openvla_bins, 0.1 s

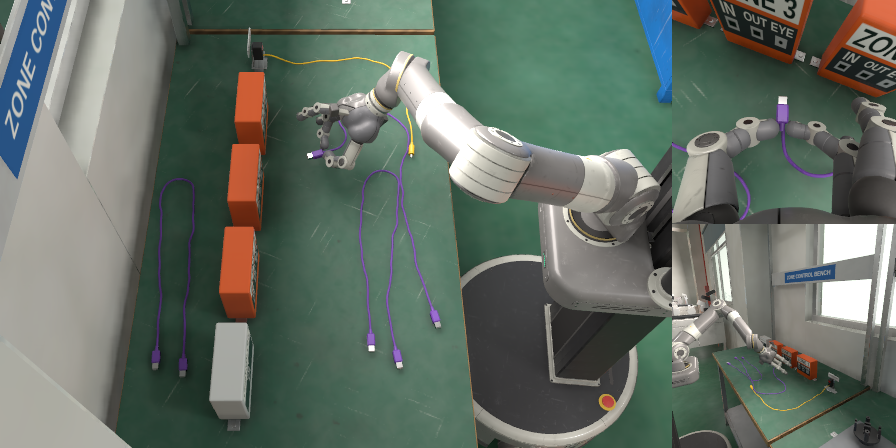R -27 -167 1565, -63 48 61, -29 -87 40, 8, tips 0 -18 159, 30 96 175, 0 13 160, -30 97 175. Camera 2192, 1 -50 -87

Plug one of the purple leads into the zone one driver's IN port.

122 118 134 128 135 140 0 128 128 128 128 128 128 128 128 128 128 128 128
